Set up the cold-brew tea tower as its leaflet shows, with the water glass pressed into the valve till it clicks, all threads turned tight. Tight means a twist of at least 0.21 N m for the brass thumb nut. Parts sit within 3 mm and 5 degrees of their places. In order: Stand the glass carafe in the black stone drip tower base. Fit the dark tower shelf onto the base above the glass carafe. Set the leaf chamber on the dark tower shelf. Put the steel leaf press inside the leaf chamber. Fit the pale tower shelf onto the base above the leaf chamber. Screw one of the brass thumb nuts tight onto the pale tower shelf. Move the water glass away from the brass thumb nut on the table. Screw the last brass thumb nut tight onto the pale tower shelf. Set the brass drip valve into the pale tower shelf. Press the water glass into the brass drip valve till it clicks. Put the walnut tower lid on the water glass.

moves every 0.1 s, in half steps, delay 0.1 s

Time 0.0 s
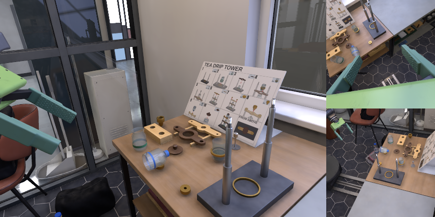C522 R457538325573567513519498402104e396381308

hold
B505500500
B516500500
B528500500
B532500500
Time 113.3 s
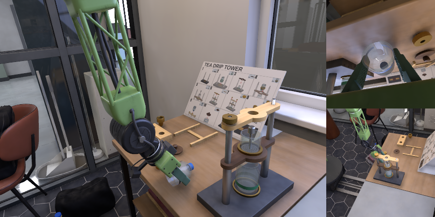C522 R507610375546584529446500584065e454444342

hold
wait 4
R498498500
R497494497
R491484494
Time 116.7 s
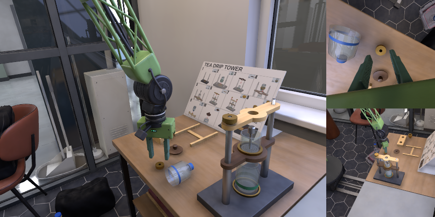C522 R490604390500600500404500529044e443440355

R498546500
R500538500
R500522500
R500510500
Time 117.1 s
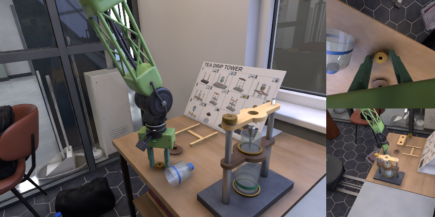C522 R490613390500600500404500529044e446447357

R500502500
R500500500500500498476
R500500500
hold
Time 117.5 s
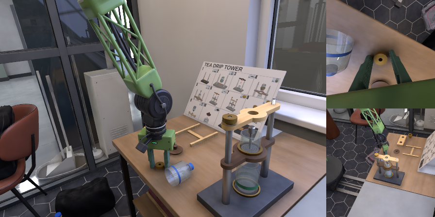C522 R490614390500600500404500529042e446448358

hold
hold
hold
hold
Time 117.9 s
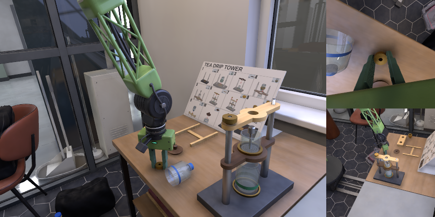C522 R490614390500600500404500529029e446448358

hold
R500496500
R502490500500498500500
R506478499500496500500
R513466499500492500500
R527452500500480500500
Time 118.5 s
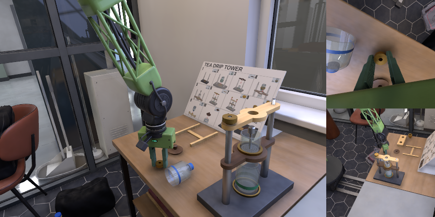C522 R490611390500600500404501527029e446446357

R543442502500470502500
R557436501500462502500
R566438501500454500500
R569440502500452500500
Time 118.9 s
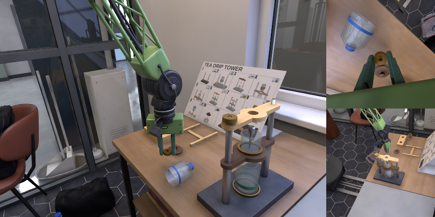C522 R499599390500600500400500506029e445441352

R569438502500452500500
R572438500502452499500
R570438500502452499500
R570440500500452500500
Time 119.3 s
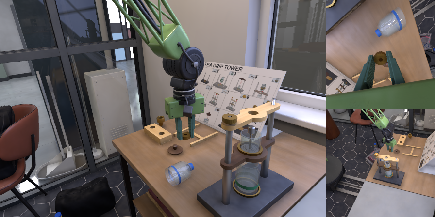C522 R513587390500600500404499473029e448438347

R570440498498450500500
R568442491500450500500
R566442483500452500500
R564442472500452498500
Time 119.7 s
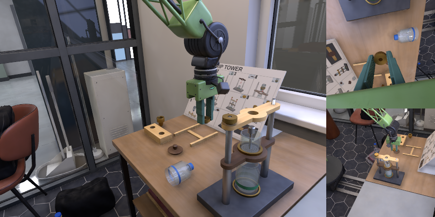C522 R530572389499600500424499435029e451439342

R562442463500452498500
R561442459500452500500
R561446457500452500500
R559446458500452500500
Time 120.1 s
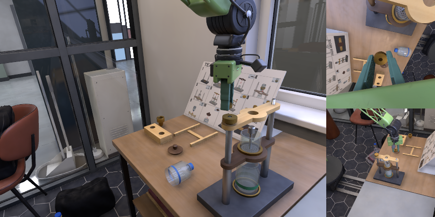C522 R544558382500600500453500412029e455439335

R560444456500452500500
R559444458500452500500
R557448460500454500500
R547456466500460500500
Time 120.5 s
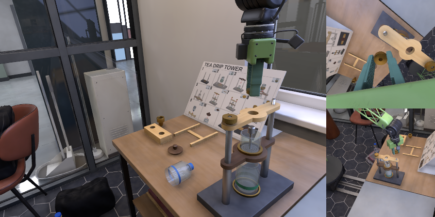C522 R558546372499600500489500401029e460441328

R537468474500470500500
R525480483500482500500
R512490493500492500500
R502496499
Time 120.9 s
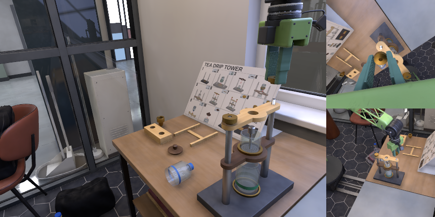C522 R566538366499600500512500401029e463445324

hold
hold
hold
R500504500
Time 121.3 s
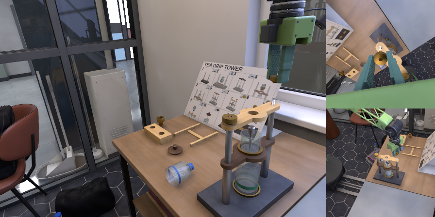C522 R566538366499600500513500401029e464445323

R500510500500498498500
R501522502
R500530502
R500536500
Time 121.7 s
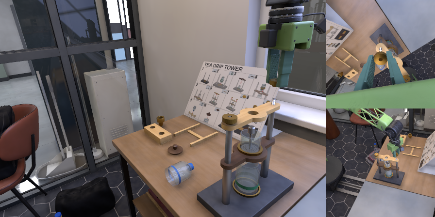C522 R566541366500600500514500401029e464445324

R500534500
R500528500
R500522500
R500514500
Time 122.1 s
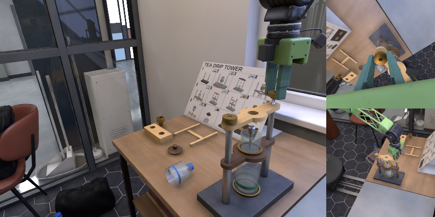C522 R566548366500600500514500401029e465448324

R500512500
R500508500
R500504500
hold
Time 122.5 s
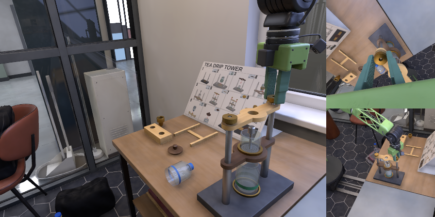C522 R566551366500600500514500401029e465449324

hold
R500502500502534500504
R502502500502568500500
R502500500500580500500
R502500500500580500500
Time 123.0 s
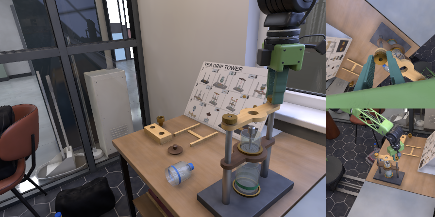C522 R566551366500600500481500402029e466449324

R502500500502580500500
R502500500500580500500
R502500500500580500500
R502500500500580500500
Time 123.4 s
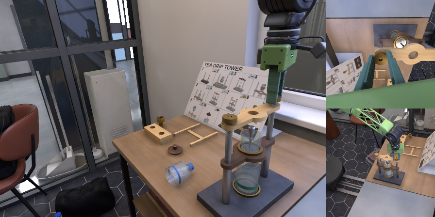C522 R566551366500600500433500426029e466449324

R502500500500580500500
R502500500500578500500
R502500500500578500500
R502500500500580500500
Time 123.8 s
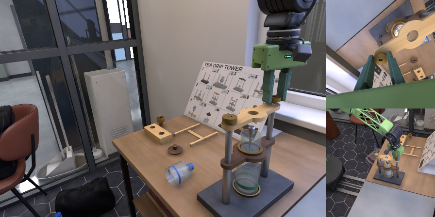C522 R566551366500600500401500485029e466449324

R502500500500580500500
R502500500500580500500
R502500500500580500500
R502500500500580500500
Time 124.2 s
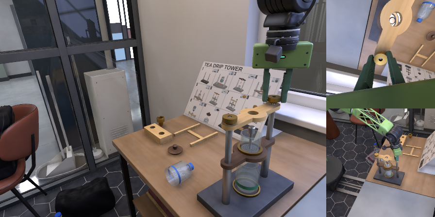C522 R566551366500600500407500538029e465449324

R502500500502580500500
R502500500502580500500
R502500500500580500500
R502500500500580500500
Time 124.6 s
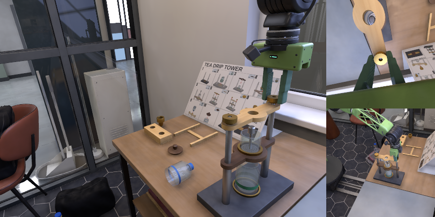C522 R566551366500600501446500584029e465449324

R502500500502580500500
R502500499502580500500
R502500499500580500500
R502500500500580500500
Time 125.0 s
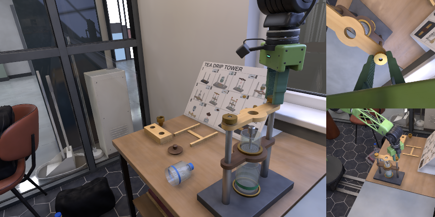C522 R566551366500600500513500599029e465449324

R502500500502580500500
R502500500500578500500
R502500499500578500500
R502500499500580500500
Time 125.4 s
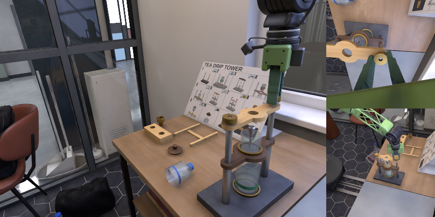C522 R566551366500600500567500574029e465449324

R502500499500580500500
R502500500500580500500
R500500500500580500500
R500500500500580500500
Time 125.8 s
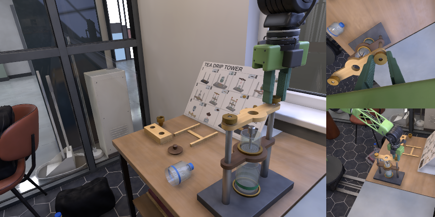C522 R566551366500600500598500522029e466449324

R500500500500580500500
R502500500500580500500
R502500500500578500500
R500500500502578500500
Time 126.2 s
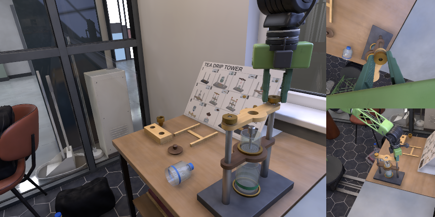C522 R566551366500600500592500461029e466449324

R500500500502580500500
R500500500500570500500
R500500500500538500500
hold
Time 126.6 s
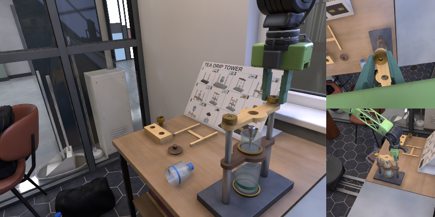C522 R566551366501600501559500419029e465449324

hold
R500500500500466502510
R500500500500432502500
R500500500500422500500
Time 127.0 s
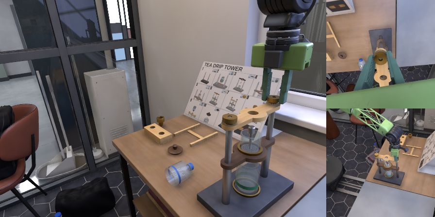C522 R566551366500600500572500430029e466449324

R500500500500420500500
R500502500500420500500
R500502500500420500500
R500500500500420500500
